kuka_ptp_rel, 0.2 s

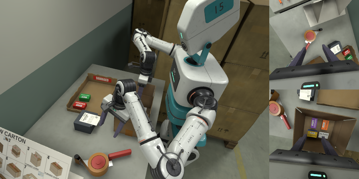R joints 102 15 -85 118 100 -92 -67, 310 -5 262, 7 0 -100, -15 -99 -1, 69. L joints 74 57 -53 119 81 -107 -64, 445 270 278, 24 0 -97, 85 -49 21, 75. Torso joints 399. Base. Camera 366 755 911, -2 -78 -62, -99 -5 10

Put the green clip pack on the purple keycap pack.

R: PTP_REL {A1 1.68, A2 4.41, A3 0.79, A4 -3.76, A5 -0.82, A6 -2.16, A7 -8.95}
R: GRIP(68.1)
L: PTP_REL {A1 -0.03, A2 0.07, A3 0.02, A4 0.03, A5 0.01, A6 0.04, A7 -0.03}
